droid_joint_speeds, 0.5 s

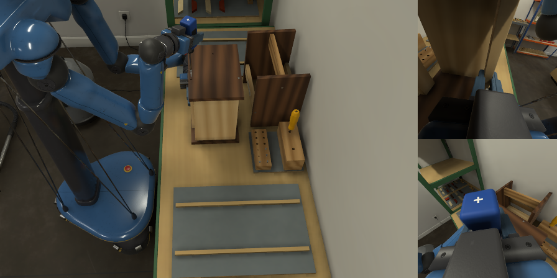R joints -10 33 140 45 -105 -5, 498 7 471, 53 77 -34, 82 -57 0, 46. L joints 0 7 97 73 -92 -77, 484 2 137, 3 -96 -29, -100 -3 0, 15. Torso joints 715. Base. Camera 526 -1026 1278, 1 59 -80, 100 -2 0

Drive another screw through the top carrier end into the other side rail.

[0.01, -0.01, 0.00, 0.00, 0.01, -0.01, 0.61, 0.00, 0.00, 0.00, 0.00, 0.00, 0.00, 1.00, 0.000, 0.000, 0.000, 0.000]
